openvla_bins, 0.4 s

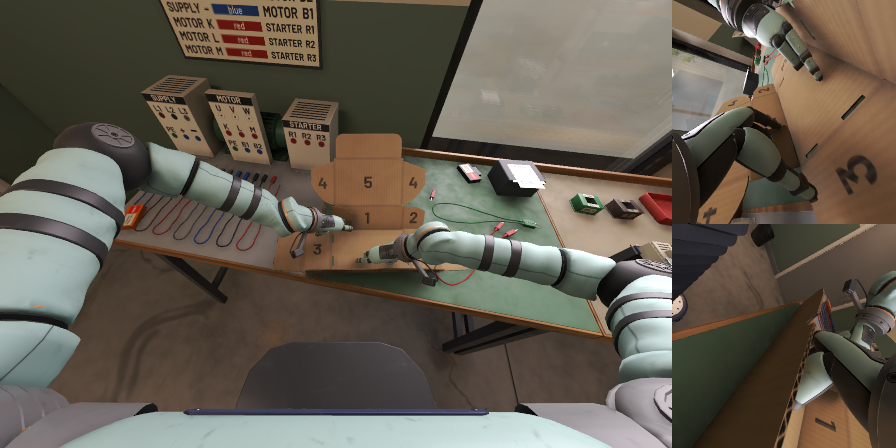R 110 103 633, -1 28 96, -100 0 -1, 60, tips 13 -10 102, 13 88 104, 5 36 63. L -5 21 665, 3 24 97, -98 18 -2, 62, tips 12 11 103, 13 -91 103, 5 -37 63. Base. Head 0 50. Camera 1432, 0 -59 -80

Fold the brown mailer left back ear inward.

128 128 128 128 128 128 141 127 129 128 128 128 128 128 128 128 123 130 126 121 127 124 195 128 128 128 127 129 128 128 128 128 128 128 128 128 128
